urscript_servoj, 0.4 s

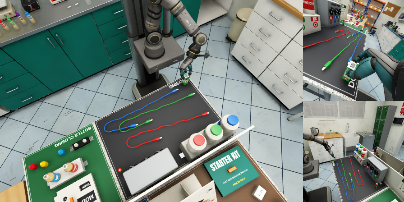R joints -73 1 -41 129 -49 65 160, 398 50 80, 43 -2 -90, -3 -100 1, 11, tips 13 23 104, 13 58 105, 5 37 54. Torso joints 534. Base. Camera 840 -330 899, -43 14 -89, 43 90 -6
servoj([-1.2764, 0.0118, -0.7128, 2.2591, -0.8604, 1.1378, 2.8002])
rq_move(219)
set_thumb([0.013, 0.023, 0.104])
set_index([0.013, 0.058, 0.105])
set_middle([0.005, 0.037, 0.054])
set_torso([0.534])
set_base([0.000, 0.000, 0.0000])

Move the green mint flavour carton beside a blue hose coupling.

servoj([-1.2704, 0.0495, -0.7073, 2.2742, -0.8488, 1.0961, 2.8217])
rq_move(255)
set_thumb([0.013, 0.029, 0.103])
set_index([0.013, 0.052, 0.104])
